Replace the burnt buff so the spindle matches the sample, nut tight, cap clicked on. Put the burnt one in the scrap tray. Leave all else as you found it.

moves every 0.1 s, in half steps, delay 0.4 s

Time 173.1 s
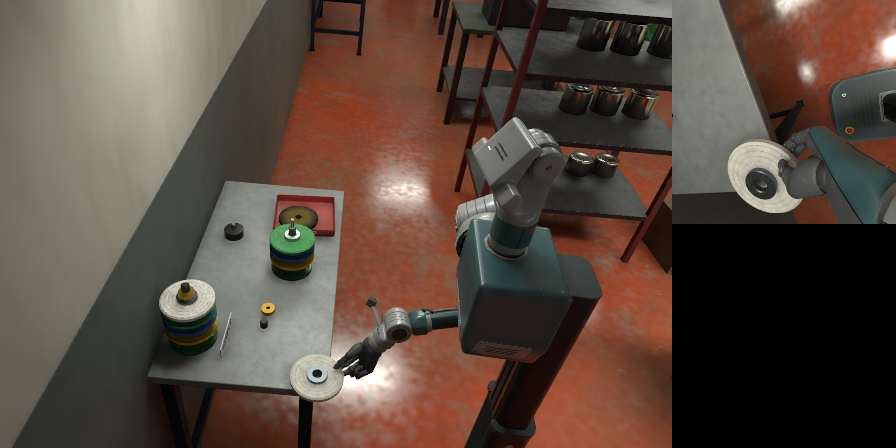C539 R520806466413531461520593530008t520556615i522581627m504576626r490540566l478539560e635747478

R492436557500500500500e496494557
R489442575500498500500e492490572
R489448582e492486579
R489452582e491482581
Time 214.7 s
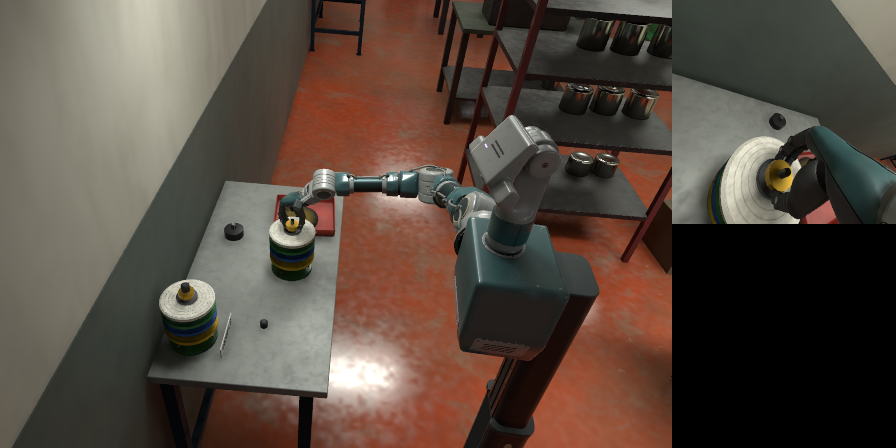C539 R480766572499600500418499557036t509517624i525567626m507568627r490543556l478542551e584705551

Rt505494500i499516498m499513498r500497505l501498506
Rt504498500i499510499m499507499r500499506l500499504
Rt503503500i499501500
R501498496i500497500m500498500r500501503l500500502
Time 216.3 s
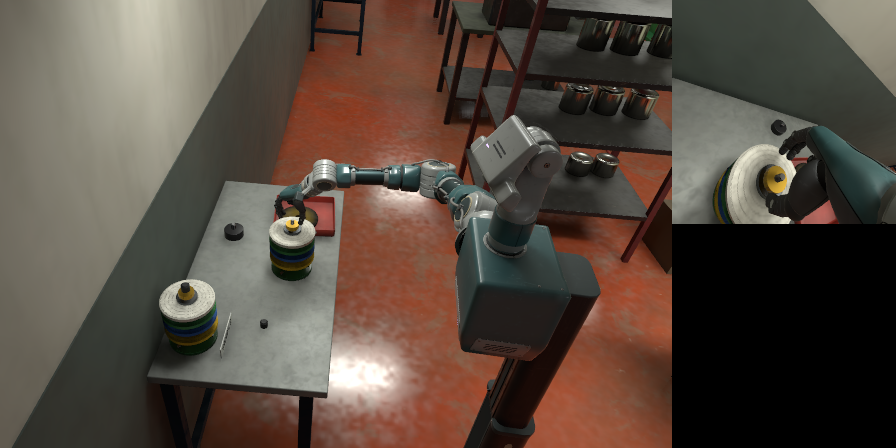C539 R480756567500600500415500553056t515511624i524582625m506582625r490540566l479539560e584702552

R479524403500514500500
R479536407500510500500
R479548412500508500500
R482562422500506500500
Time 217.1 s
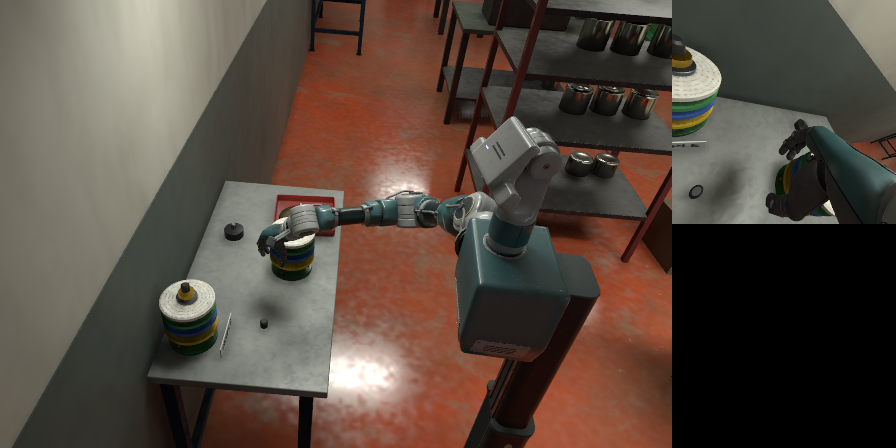C539 R470765526500600500426500567056t515511624i524582625m506582625r490540566l479539560e567721538

R494570457500504500500
R496564473
R499558487
R501546496
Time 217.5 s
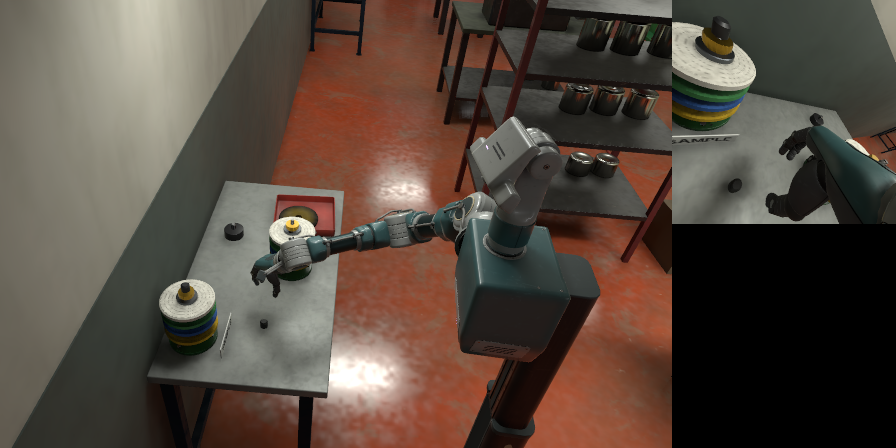C539 R466781511500600500428500569056t515511624i524582625m506582625r490540566l479539560e562730528

R503530499
R501514496
R501504496
hold
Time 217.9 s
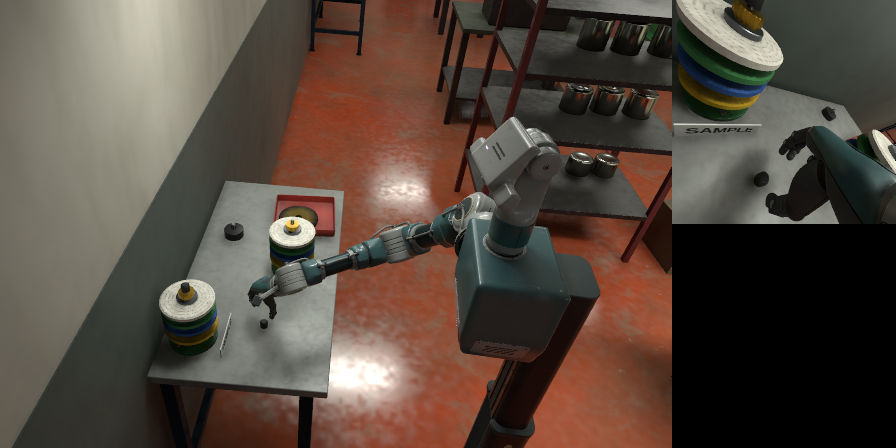C539 R465795505501600500429500570055t515511624i524582625m506582625r490540566l479539560e560736520

hold
hold
hold
hold
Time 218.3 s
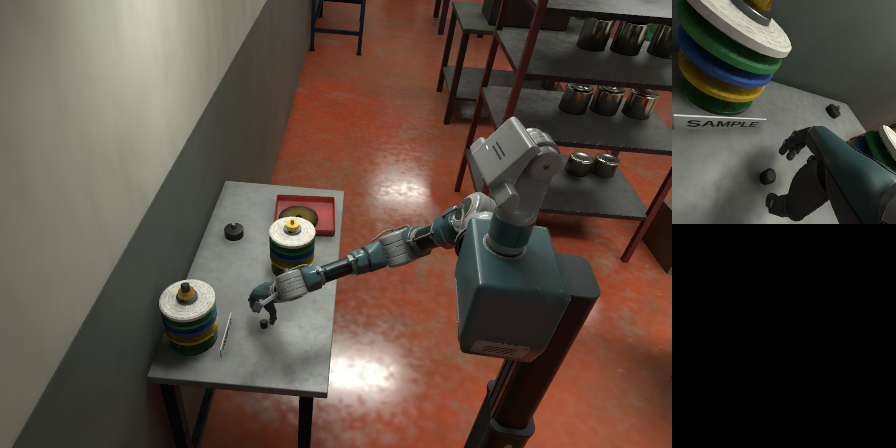C539 R465800505500600500429500570055t515511624i524582625m506582625r490540566l479539560e560737519

R500500500
hold
R501498498
hold
Rt500501500i500499500
R503508499t500506500i500494500m500494500
R503522499t500512500i500488500m500489500
R501530498t500512500i500488500m500488500e496502494
R500532500t500511500i500489500m500488500
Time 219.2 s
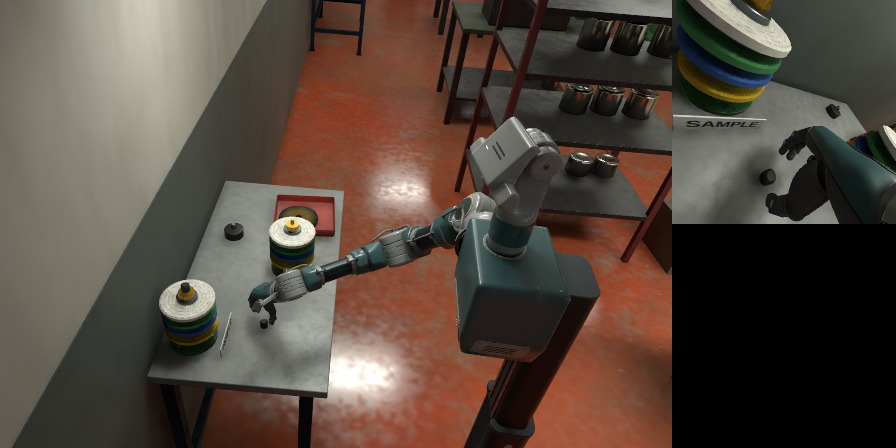C539 R465800505500600500429500570055t515511624i524582625m506582625r490540566l479539560e560737519

R500528500t500509500i500489500m500488500
R503526499t500509500i500489500m500488500
R503518497t500510500i500496500m500495500
Rt500499500m500500499
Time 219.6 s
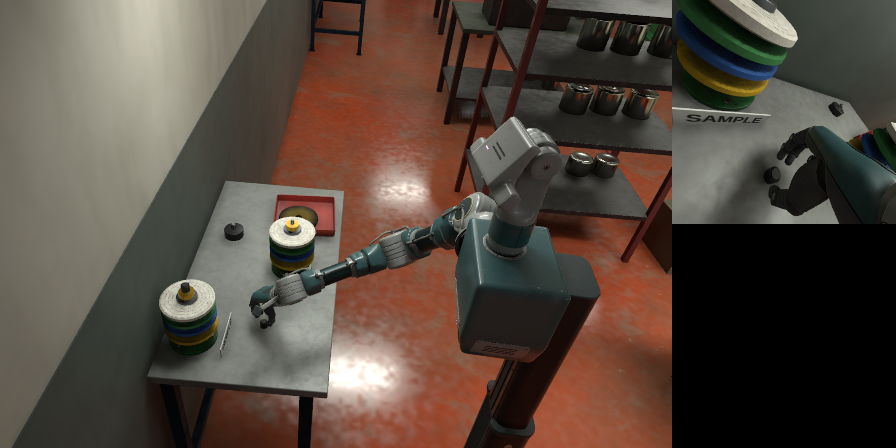C539 R465805505500600500429500570033t515522624i524570625m506571625r490540566l479539560e560738518

Rt501506498i499497499m500498498r500500499l500500499
Rt502512496i498493498m500493497r500500497l500500497
Rt502517494i498491497m500492497l501500497
R503490499r500500497
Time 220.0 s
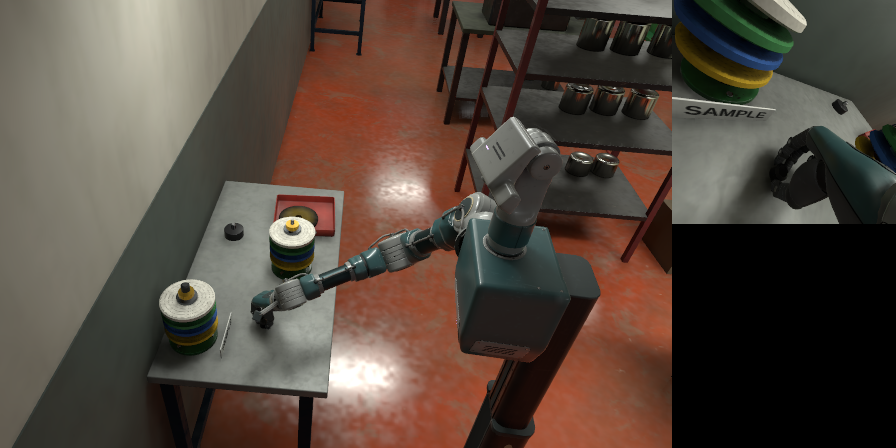C539 R465809505500600500429500570017t515529625i524562626m506561626r490540566l479539560e559739516

R503476499t502517495i498490497m500492497r500500497l501501497
R501458503499500502500
R503448508499502502500t501516495r500500497
R508436518500504500500r500500497l500500498
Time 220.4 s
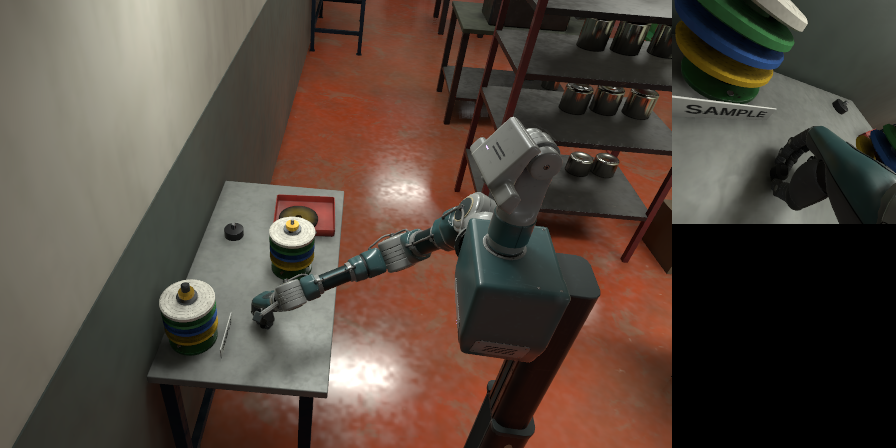C539 R465809505500600500429500570015t515530624i524561625m506560624r490540563l479539557e559739516

R511424530500506500500e508472540
R512414539500508500500r500501497l500500498
R514408545500508500500
R514406545500506500500
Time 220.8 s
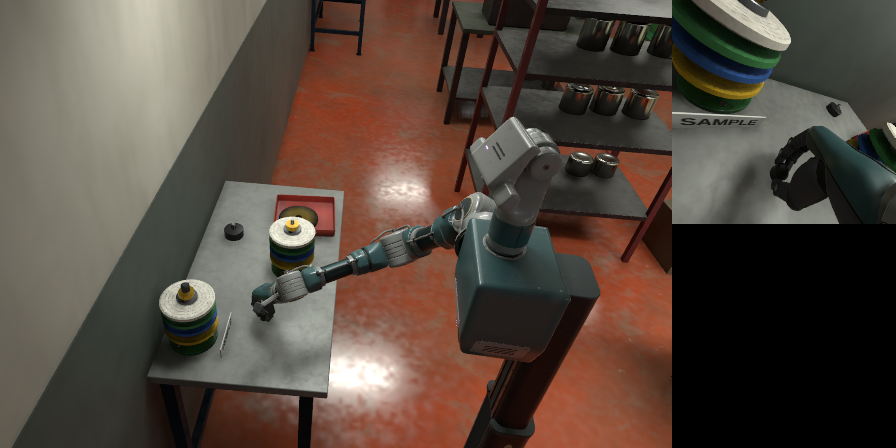C539 R465800507500600500430500571015t515530624i523561625m506560625r490540560l479540554e561737519

R514406545500506500500r499501499l500501499
R514410545500508500500
R515412549500508500500e507460537
R517420561501508498500r500502499l500501499e510456539
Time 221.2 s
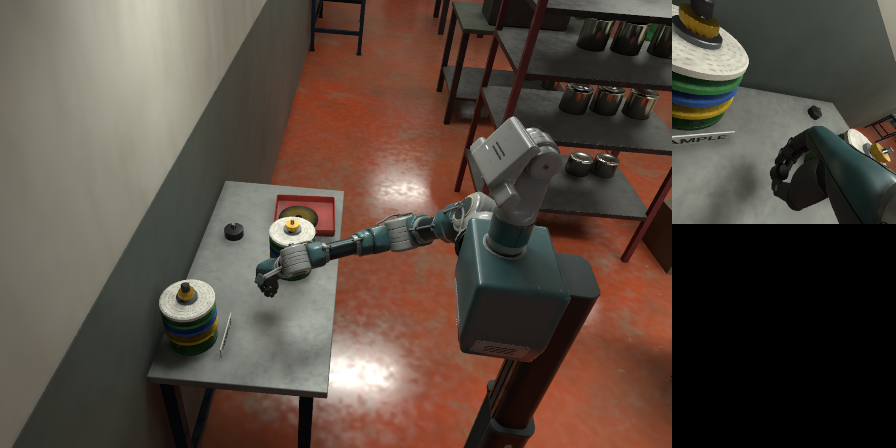C539 R468782516499600500434500575015t515530624i523561625m506560625r491541557l479540552e563731528

R520432573501508498500
R523448583500508500500
R525462588500508500500
R527474593500508500500
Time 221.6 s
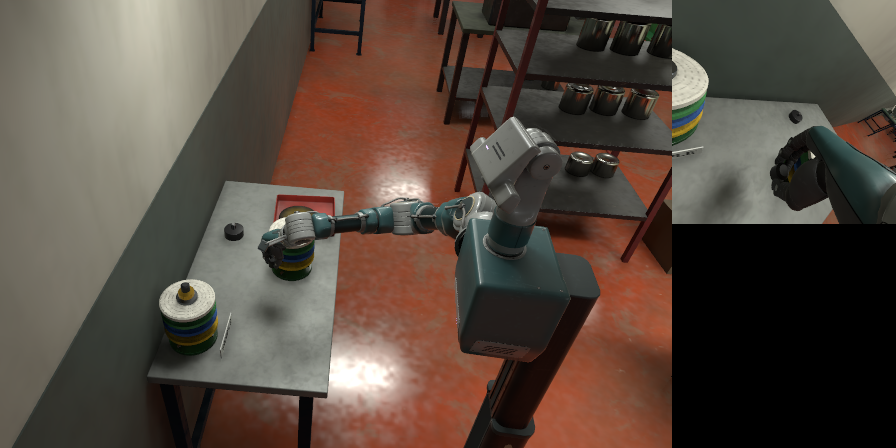C539 R470763527499600500438499578015t515530624i523561625m506560625r490541557l478541552e565724536

R526478595500508500500
R525480592502508501500
R523482587502508501500
R521490571502506501500e517474516
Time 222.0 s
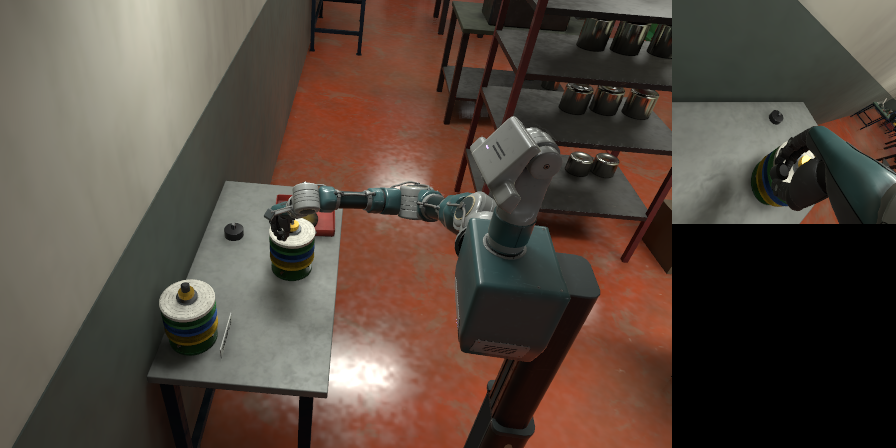C539 R475753546500600500443500582015t515530624i523561625m506560625r490543556l478542551e570715543

R516504552500504500500
R510516528
R505524509
R503520499
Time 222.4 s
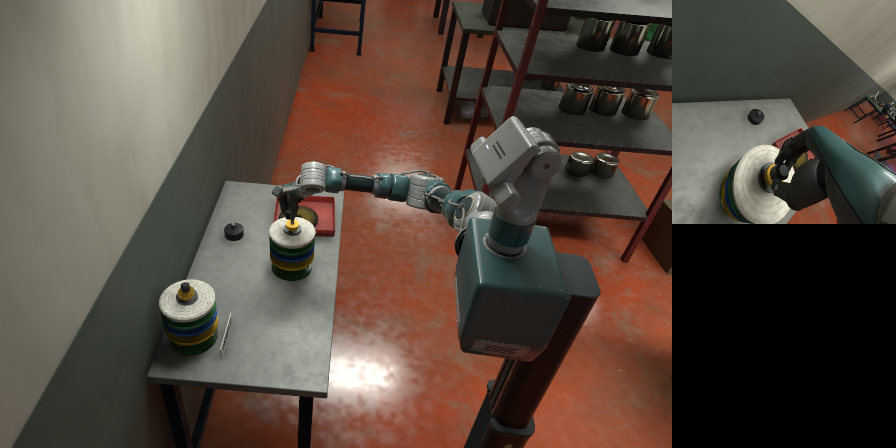C539 R480750567500600500448500585015t515530624i523561625m506560625r490543556l478542551e576709548

R501510496502502501500
hold
hold
hold
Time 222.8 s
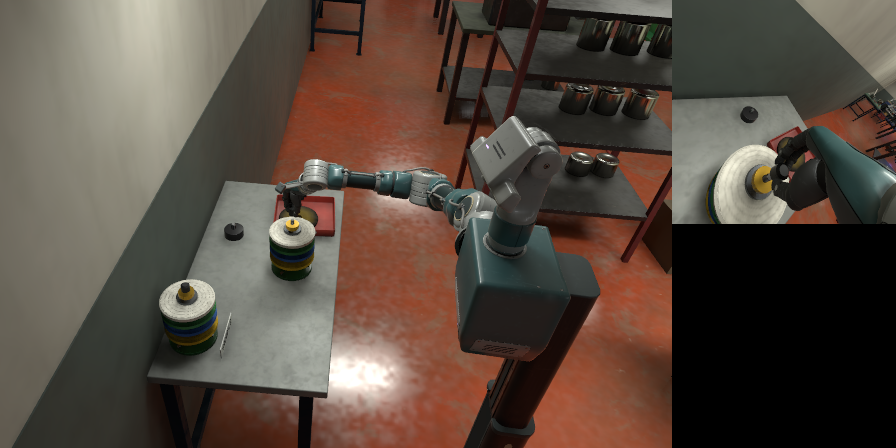C539 R481754572500600500448500586015t515530624i523561625m506560625r490543556l478542551e579707549

R501508496
R503516493
R503520493
R501518496
